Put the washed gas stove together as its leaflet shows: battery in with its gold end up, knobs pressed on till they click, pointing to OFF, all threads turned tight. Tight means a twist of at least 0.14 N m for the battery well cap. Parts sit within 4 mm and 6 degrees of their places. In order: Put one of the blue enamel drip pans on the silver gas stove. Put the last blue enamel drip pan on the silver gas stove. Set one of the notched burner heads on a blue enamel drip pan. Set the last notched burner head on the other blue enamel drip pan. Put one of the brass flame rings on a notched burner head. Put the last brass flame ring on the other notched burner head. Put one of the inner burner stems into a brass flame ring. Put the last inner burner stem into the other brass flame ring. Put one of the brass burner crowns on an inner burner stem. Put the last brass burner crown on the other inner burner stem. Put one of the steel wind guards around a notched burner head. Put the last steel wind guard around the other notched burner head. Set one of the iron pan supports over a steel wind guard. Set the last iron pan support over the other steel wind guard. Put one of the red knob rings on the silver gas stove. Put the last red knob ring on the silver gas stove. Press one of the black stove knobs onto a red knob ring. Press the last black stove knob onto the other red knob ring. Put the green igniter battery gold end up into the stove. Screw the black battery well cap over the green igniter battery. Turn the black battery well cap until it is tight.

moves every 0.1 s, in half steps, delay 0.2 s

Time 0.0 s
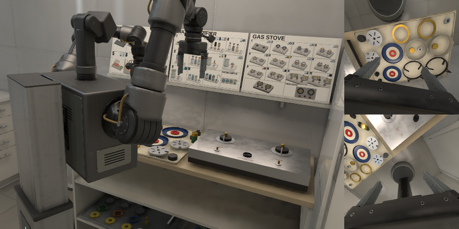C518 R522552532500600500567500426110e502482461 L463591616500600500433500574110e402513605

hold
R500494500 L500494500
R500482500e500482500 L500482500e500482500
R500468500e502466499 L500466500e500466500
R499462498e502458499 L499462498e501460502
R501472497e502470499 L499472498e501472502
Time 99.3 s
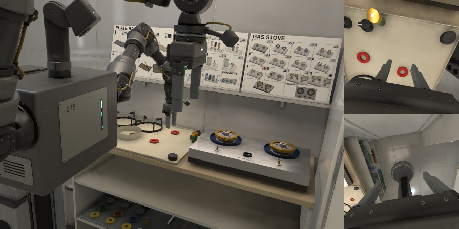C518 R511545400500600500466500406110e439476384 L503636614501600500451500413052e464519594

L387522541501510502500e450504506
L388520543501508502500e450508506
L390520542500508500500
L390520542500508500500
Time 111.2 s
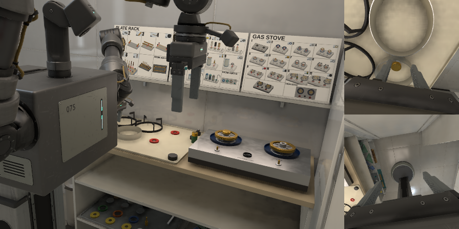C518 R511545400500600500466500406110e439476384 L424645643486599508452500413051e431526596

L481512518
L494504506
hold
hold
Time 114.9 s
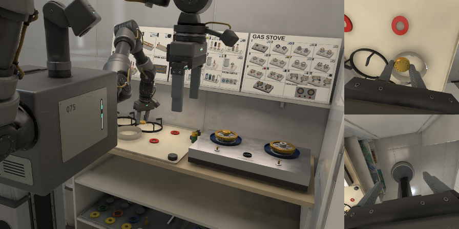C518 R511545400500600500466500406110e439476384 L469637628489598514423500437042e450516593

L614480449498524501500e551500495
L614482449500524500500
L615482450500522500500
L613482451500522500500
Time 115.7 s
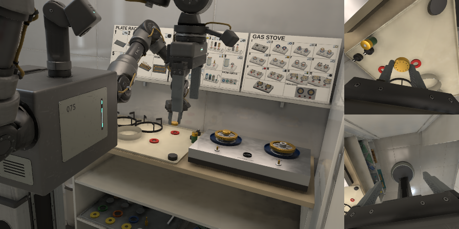C518 R511545400500600500466500406110e439475384 L513629609493598517407500464042e473516590

L613480451499524498500
L615480450500524500500
L615480450500524500500
L615480450500524500500
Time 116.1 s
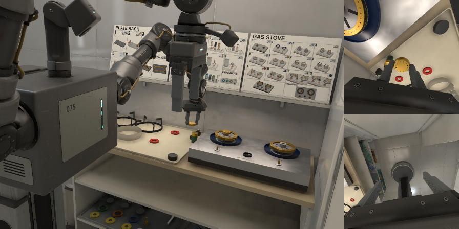C518 R511545400500600500466500406110e439475384 L535626600496598517402500480042e487519586

L614480449501524497500
L617482447501524497500
L615486448499524498500
L616490449499524498500
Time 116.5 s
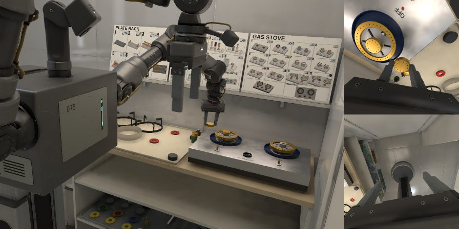C518 R511545400500600500466500406110e439475384 L558622591499598518400500495042e503520577

L615492450499524498500
L612492450499524498500
L607492453502522499500
L584494462502518499500
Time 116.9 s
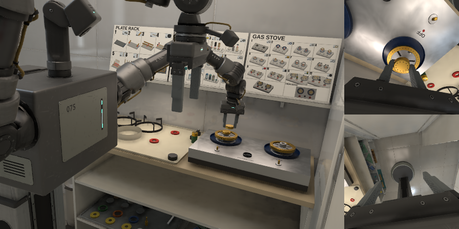C518 R511545400500600500466500406110e439475384 L580621581501599517401499511042e520523561

L556496473501512497500
L528496488499506498500
hold
L501496502
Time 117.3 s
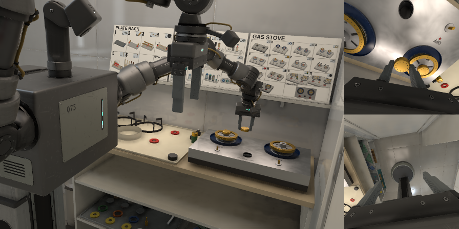C518 R512545399500600500466500406110e439475384 L596620574504598517402500522042e531529548

hold
hold
hold
hold
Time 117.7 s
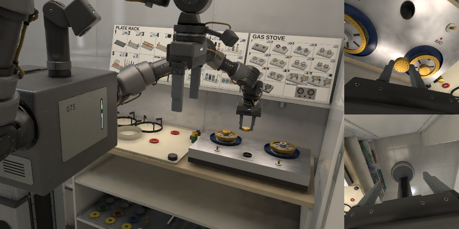C518 R511545400500600500466500406110e439475384 L596620574504599517403500522042e532530547

L498496501
hold
hold
hold
B501500500
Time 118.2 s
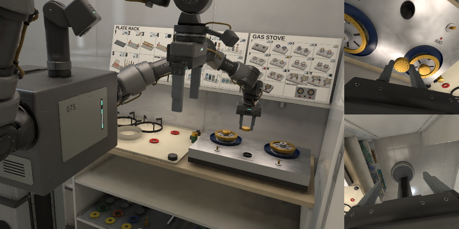C518 R511545400500600500466500406110e439475384 L596620574504598517403500522042e532530547

B508500500
B522500501
B537500501
B549500502
B556500502
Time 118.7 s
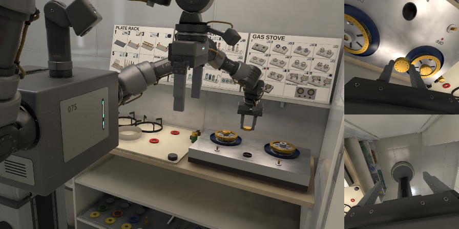C518 R513544399501600500466500406110e442475383 L599619573504599517403501523042e535530546

B559500502
B556500502
L494496501 B548500501
B536500501
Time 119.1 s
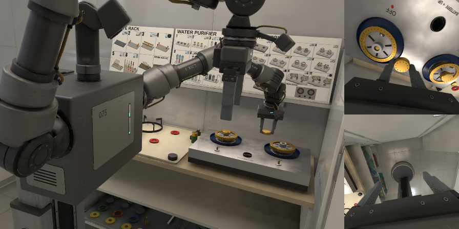C518 R537545390500600500466500406110e464475375 L622620565503598517403500522042e557530538

B522500500
hold
hold
hold
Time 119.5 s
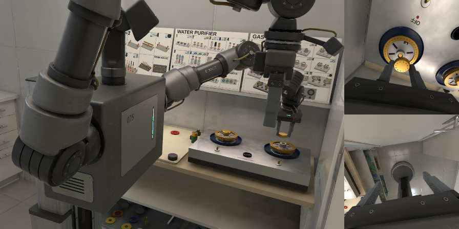C518 R553545385499600500466500406110e480475369 L637620560503598517402499522042e571530533

hold
hold
hold
hold
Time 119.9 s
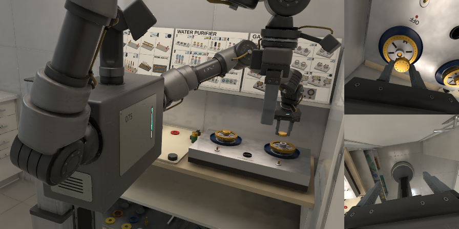C518 R551545386500600500466500406110e480475369 L635619561504599517402500522042e571529533

hold
hold
hold
hold
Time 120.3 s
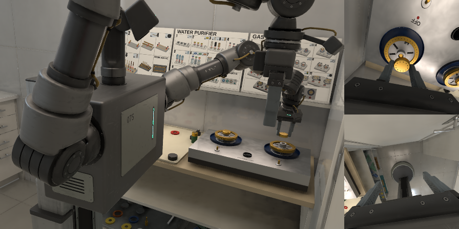C518 R552545385500600500466500406110e480475369 L636620560504598517402500522042e572530533

L504514495
L506530494
L506540494
L505540497
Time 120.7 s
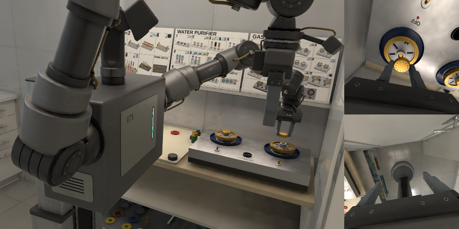C518 R552545385500600500466500406110e480475369 L636620560504599517402500522042e572530533

L503534498
L501524497
L499512498
hold
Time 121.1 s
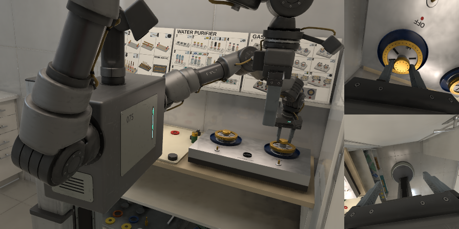C518 R552545385500600500466500406110e479475369 L637628559504598517402500522042e574535532

hold
hold
hold
hold
L500500500500500500510
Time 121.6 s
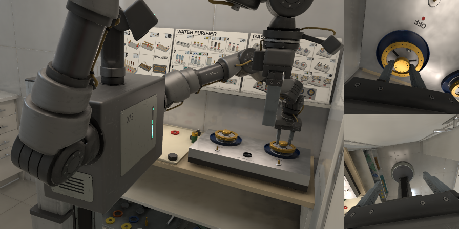C518 R552545385500600500466500406110e480475369 L637630559504598517402500522042e574536533

hold
hold
hold
L498490501
L496474500
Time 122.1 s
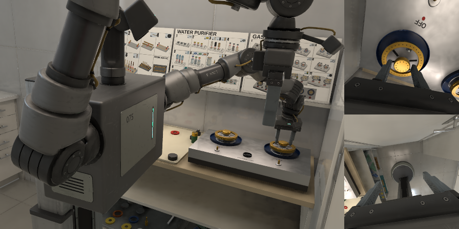C518 R552545385500600500466500406110e480475369 L637630559504598517402500522052e574536533

L484460505500494500500
L463458513500486500500
L434466523500476500462
L406482533500466500500
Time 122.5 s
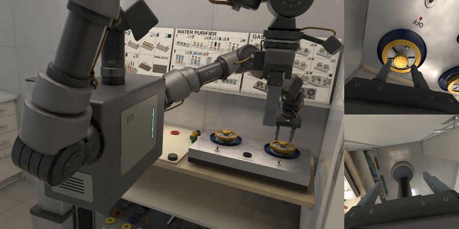C518 R552545385500600500466500406110e480475369 L636625560503598517402500520052e573533533

L386494540500458500500e431462583
L381500543500456500500e425474589
L381500543501456502500e423482585
L378500542501456502500
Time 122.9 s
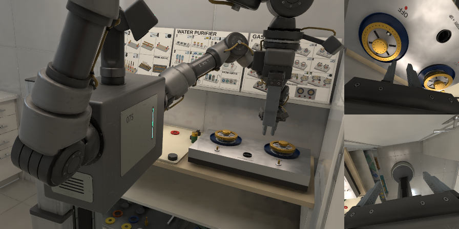C518 R552545385500600500466500406110e480476369 L617622566500598517400501497022e562524544

L380498541501456502500
L378498542499454503500
L380498541499454503500
L378500542501454502500
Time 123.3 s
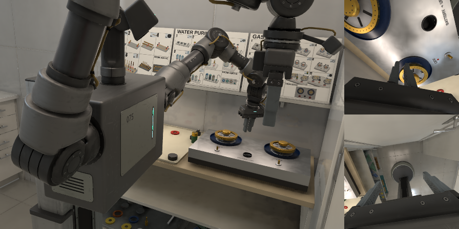C518 R552545385500600500466500406110e480475369 L592621575494598516406501465014e542521564

L378502542500456500500
L377502540500456500500
L379506539501456502500
L378512542501454502500
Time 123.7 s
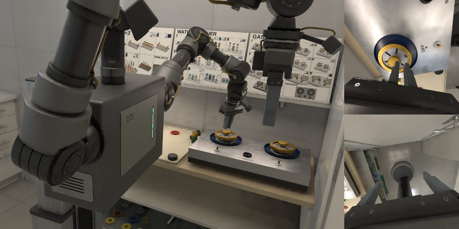C518 R552545385500600500466500406110e480475369 L571622581491599514419501442014e527521573

L380520541499456503500
L381524543498456501500
L382526540500456500500
L380526541500456500500
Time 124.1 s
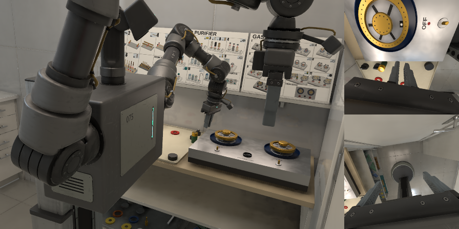C518 R552545385500600500466500406110e480475369 L548625589486599510439500420014e510519578

L382524540501456502500
L382524540501456502500
L382526540500456500500
L382526540500456500500
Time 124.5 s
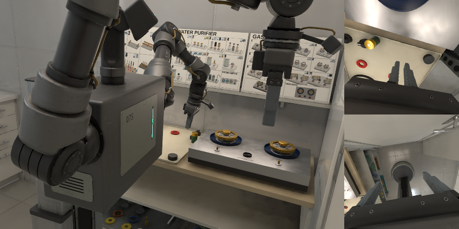C518 R552545385500600500466500406110e480475369 L525630596484598506465500406014e496517579

L382526540500456500500e429514502
L382524540500456500500
L380526541500456500500
L384526539500456500500
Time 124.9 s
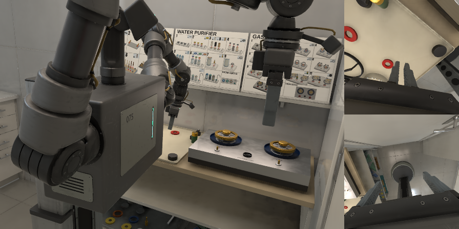C518 R552545385500600500466500406110e480475369 L502635604483599501495500400014e483518579

L384526539501456502500
L384526539501456502500e438534502
L385524541501458502500
L386526540500458500500
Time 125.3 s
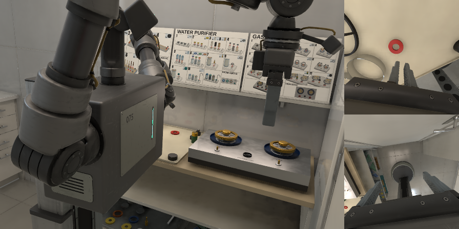C518 R552545385500600500466500406110e480476369 L479641611483598495524500403014e470523579

L401522533500464500500
L428518524503472501500
L459512513503484501500
hold
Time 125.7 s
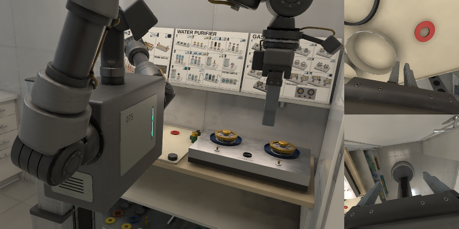C518 R552545385500600500466500406110e480475369 L458645618485598491549499413014e460531580

L497500502
hold
hold
hold
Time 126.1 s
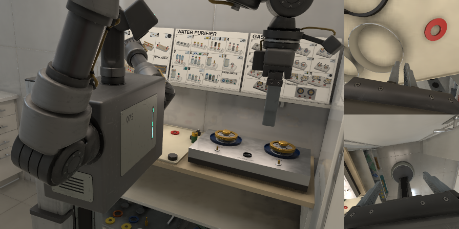C518 R552545385500600500466500406110e480475369 L455647619486599491553500415014e457533580

hold
hold
L502500499
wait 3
L499508498
L500518500
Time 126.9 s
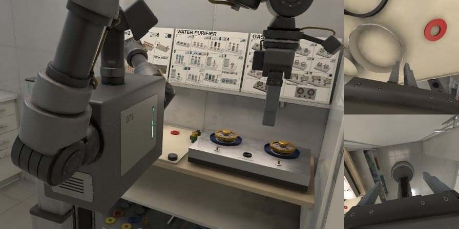C518 R552545385500600500466500406110e480475369 L455647619485599491553500415014e458533580

L500534500
L501542502
L500538500
L500526500
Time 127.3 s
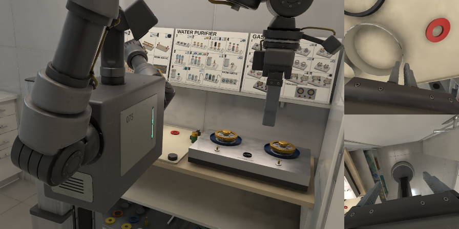C518 R552545385500600500466500406110e480475369 L455651619486599491553500415014e458536581

L499512498
hold
hold
L500500500500500500487
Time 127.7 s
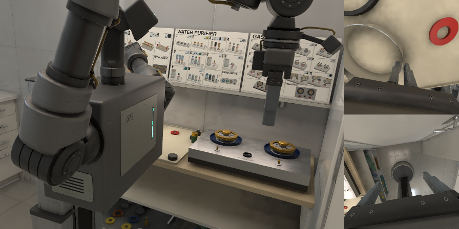C518 R552545385500600500466500406110e480475369 L455656619486599491553500415014e458540582

hold
hold
hold
L500496500
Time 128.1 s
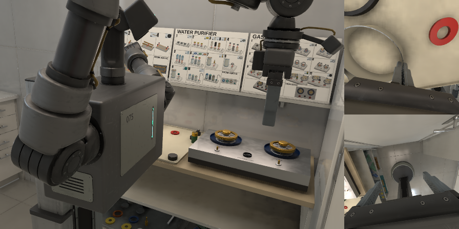C518 R552545385500600500466500406110e480475369 L455656619486599491553500415004e458540582

L500482500
L503464498500502500500
L520448490500508500500
L543440479500514500500e515446486
L574444468501524502500e524442486
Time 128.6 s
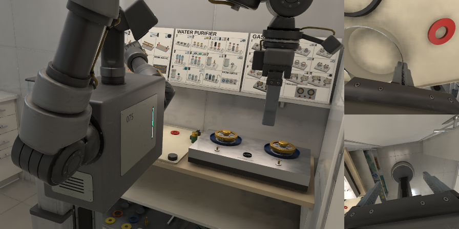C518 R552545386500600500466500406110e480475369 L455653620486599491553500415003e458538581

L597452459500530500500
L608460454500534500500
L610462453500536500500
L611462452500536500500
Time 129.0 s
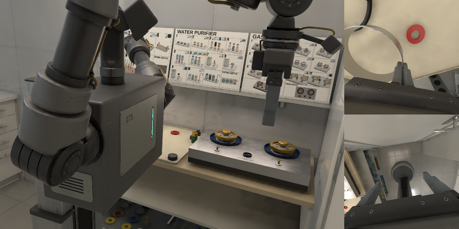C518 R552545385500600500466500406110e479475369 L468642614484599493540500408003e462527579

L611462452500536500500
L610462453500536500500e553472494
L610462453499536498500
L611462455499536498500
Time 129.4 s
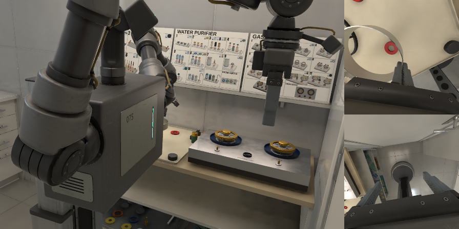C518 R552545385500600500466500406110e479475369 L489635606483598498517500401003e474518577

L611462455500534500500
L611462452500534500500
L611462452500536500500
L610462453500536500500
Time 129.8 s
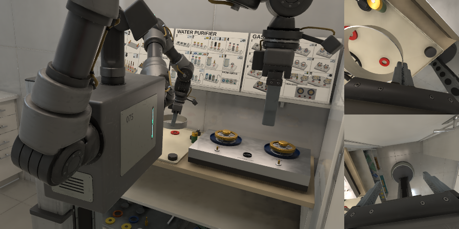C518 R552545385500600500466500406110e479475369 L514627596483598502490500401003e488512576

L612464454500536500500
L612466454500536500500
L614470453500536500500
L616480452499536498500
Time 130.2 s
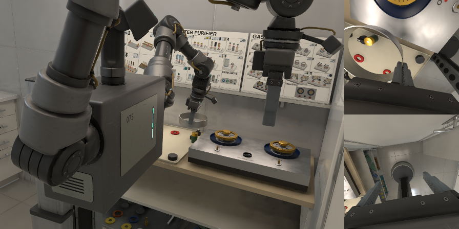C518 R552545385500600500466500406110e479475369 L533621589483598505469500405003e498510574

L615490450499536498500
L616496452501538497500
L616498452502538499500
L616498452502538499500
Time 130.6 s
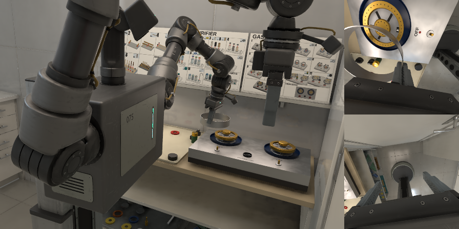C518 R552545385500600500466500406110e479475369 L555617580485598509447499415003e515511572

L619498450499538498500
L619498450501538497500
L619498450501536497500
L619498450501538497500
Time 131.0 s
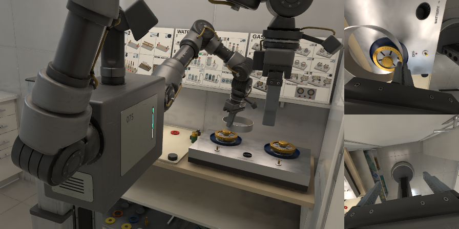C518 R552545385500600500466500406110e479475369 L578617571487598512427499432003e534514565

L619496450499538498500
L616496452501536497500
L611498455501534497500
L586500465501528497500
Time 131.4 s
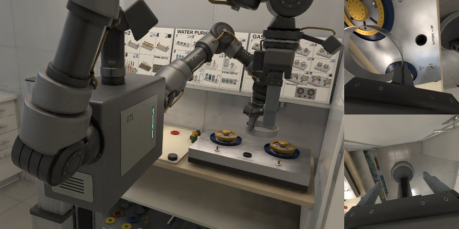C518 R552545385500600500466500406110e479475369 L600617561491598515412499452003e552515551

L560500476501520497500
L531498489
L511496496501504497500
hold
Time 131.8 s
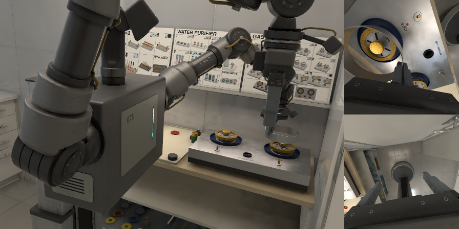C518 R552545385500600500466500406110e479475369 L618618554494598516405499469003e564519538

hold
hold
hold
L500516500
